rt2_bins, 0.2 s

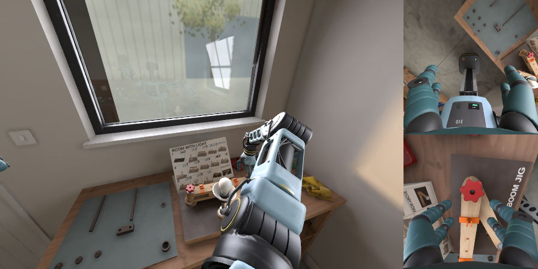R 142 -738 982, 0 1 -100, -72 69 1, 65, tips 19 -40 131, 19 41 131, -19 40 131, -19 -40 131. L 447 -22 1402, 0 0 -100, 0 -100 0, 112, tips 19 66 131, 19 -66 131, -19 -66 131, -19 66 131. Base. Camera 94 -86 1525, 41 -80 -44, -89 -46 0

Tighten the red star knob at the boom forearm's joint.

0 119 120 128 128 128 136 107 128 128 128 128 128 128 128 128 128 128 128 128 128 128 128 128 128 128 0 128 128 128 128 128 128 128 128 128 128 128 128 128 128 128
